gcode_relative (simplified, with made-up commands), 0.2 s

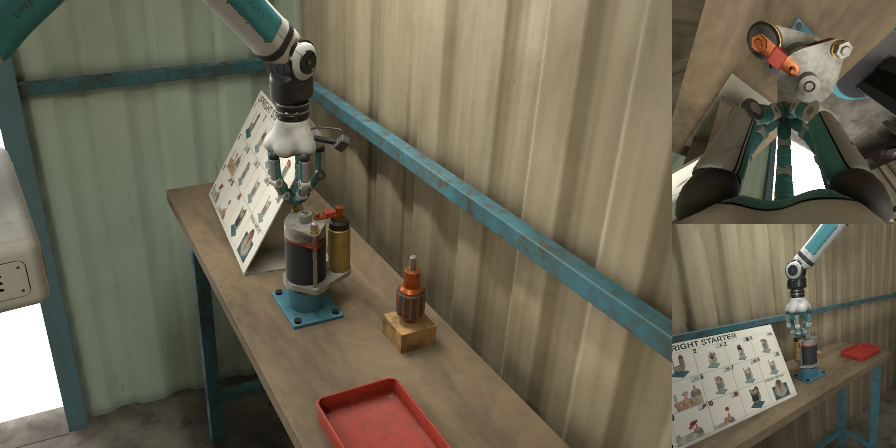R 627 251 217, 0 0 -100, -94 35 0, 8, tips 0 -12 146, 11 -4 146, 7 9 146, -7 10 146, -13 -4 146. Camera 132 -825 757, 42 78 -45, 88 -47 0

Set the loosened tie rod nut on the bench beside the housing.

G91 G1 X-3.8 Y1.7 Z13.4 A0.0 B0.0 C-4.8 S0.0
